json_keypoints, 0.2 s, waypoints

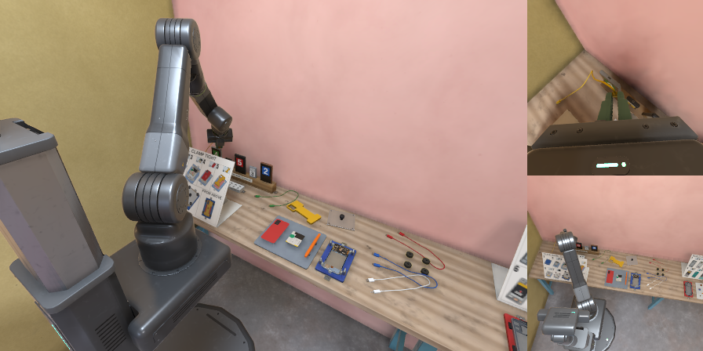R 624 315 176, 40 46 -79, 72 -69 -3, 8. Base. Camera -228 -478 711, 72 45 -52, 54 -84 2
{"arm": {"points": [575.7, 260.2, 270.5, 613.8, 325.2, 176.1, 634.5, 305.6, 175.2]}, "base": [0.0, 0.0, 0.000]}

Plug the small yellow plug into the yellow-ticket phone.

{"arm": {"points": [588.5, 237.6, 250.3, 630.2, 301.4, 157.1, 645.2, 288.1, 156.9]}, "base": [-0.1, 0.1, 0.000]}
